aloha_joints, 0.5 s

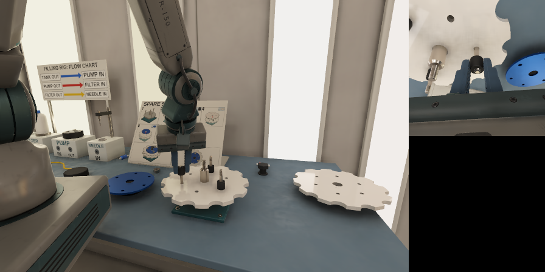R joints 125 31 58 141 -17 19 -66, 223 -291 975, 35 6 -93, -18 98 0, 19. Torso joints 600. Base. Camera -269 -328 1172, 97 -5 -23, -6 -100 -2
[2.185, 0.547, 1.012, 2.455, -0.299, 0.333, -1.160, 0.17, 0.600, 0.000, 0.000, 0.000]

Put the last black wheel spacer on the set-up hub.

[2.135, 0.568, 0.951, 2.459, -0.326, 0.294, -1.149, 0.00, 0.600, 0.000, 0.000, 0.000]
